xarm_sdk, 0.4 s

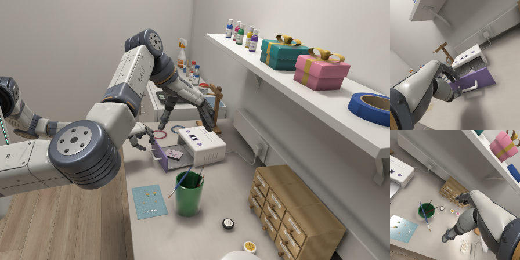R 526 -26 359, 0 0 -100, 100 0 0, 96, tips 15 -12 123, 21 106 124, 4 106 125, -13 107 122, -28 104 102. L 476 296 93, 50 16 -85, -77 -35 -53, 22, tips 15 -28 125, 24 -65 126, 6 -65 125, -10 -41 66, -22 -39 60. Camera 352 -606 689, 29 82 -49, 96 -28 10
right.set_servo_cartesian([525.6, -25.7, 359.0, -180.0, -0.1, 90.0])
right.set_gripper_position(850)
right.move_thumb(14.9, -12.0, 123.1)
right.move_index(21.1, 105.6, 124.2)
right.move_middle(3.9, 106.3, 125.3)
right.move_ring(-12.6, 106.7, 121.6)
right.move_little(-28.2, 104.3, 102.2)
left.set_servo_cartesian([475.9, 296.1, 93.0, -148.2, -3.0, -67.3])
left.set_gripper_position(196)
left.move_thumb(14.8, -28.2, 124.5)
left.move_index(23.8, -65.3, 125.5)
left.move_middle(6.3, -65.4, 125.2)
left.move_ring(-10.0, -40.6, 66.3)
left.move_little(-21.5, -39.3, 59.8)

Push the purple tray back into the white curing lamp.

right.set_servo_cartesian([525.6, -25.6, 358.9, -180.0, -0.1, 90.0])
left.set_servo_cartesian([448.6, 290.5, 56.6, -136.2, 0.1, -77.6])
left.set_gripper_position(192)
left.move_thumb(14.7, -28.2, 124.6)
left.move_index(23.9, -65.3, 125.2)
left.move_middle(6.7, -65.5, 125.3)
left.move_ring(-10.0, -40.6, 66.5)
left.move_little(-21.3, -39.8, 59.6)
